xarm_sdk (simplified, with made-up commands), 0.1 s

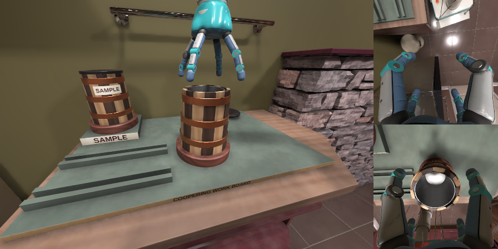R 435 -217 231, 0 1 -100, -85 -53 0, 126, tips 0 -76 121, 76 0 121, 0 77 121, -76 0 121. L 312 361 284, 1 -1 -100, -88 -47 0, 101, tips 0 58 123, 57 0 123, 0 -57 124, -58 0 123. Base. Head -24 26. Camera 160 -38 255, 82 -37 -43, -41 -91 0
right.set_servo_cartesian([435.3, -217.2, 231.4, -179.9, 0.4, -58.2])
right.set_gripper_position(850)
right.move_thumb(0.0, -76.4, 121.1)
right.move_index(76.4, 0.0, 121.1)
right.move_middle(0.0, 76.9, 121.0)
right.move_ring(-76.0, 0.0, 121.3)
left.set_servo_cartesian([312.3, 361.4, 283.6, -179.9, -0.7, -62.0])
left.set_gripper_position(684)
left.move_thumb(0.0, 57.7, 122.9)
left.move_index(57.0, 0.0, 123.4)
left.move_middle(0.0, -57.1, 123.5)
left.move_ring(-57.6, 0.0, 123.2)
base.move(0.0, 0.0, 0.0)
head.move(-24.4, 25.7)

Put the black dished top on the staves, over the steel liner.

right.set_servo_cartesian([435.1, -216.8, 244.1, -180.0, 0.4, -58.2])
right.move_thumb(0.0, -76.3, 121.2)
right.move_index(76.8, 0.0, 120.9)
right.move_middle(0.0, 76.0, 121.5)
right.move_ring(-76.4, 0.0, 121.2)
left.set_servo_cartesian([312.4, 361.4, 283.5, -179.9, -0.7, -62.0])
left.set_gripper_position(686)
left.move_thumb(0.0, 57.8, 122.6)
left.move_index(57.3, 0.0, 123.5)
left.move_middle(0.0, -56.7, 123.4)
left.move_ring(-58.0, 0.0, 123.9)
base.move(-0.1, 0.0, 0.0)
